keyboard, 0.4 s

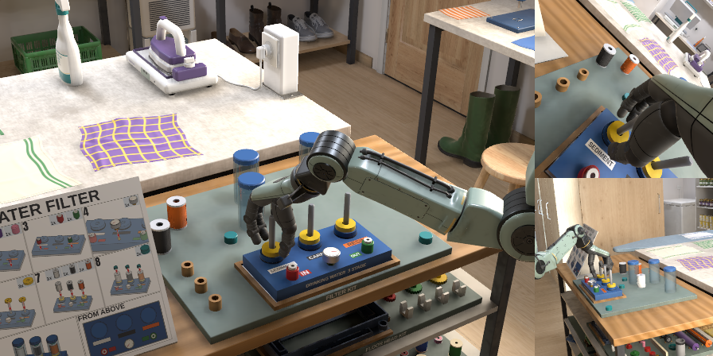R 13 837 1228, 0 100 1, -67 -1 74, 46, tips 20 24 149, 31 89 150, 8 89 149, -13 49 78. Base. Camera 927, 0 49 87, 100 0 0

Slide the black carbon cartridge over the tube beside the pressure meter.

> a47 r40 s3 q2 z3 thumb -1 -2 0 index 0 2 0 middle 0 1 1 ring 0 0 1
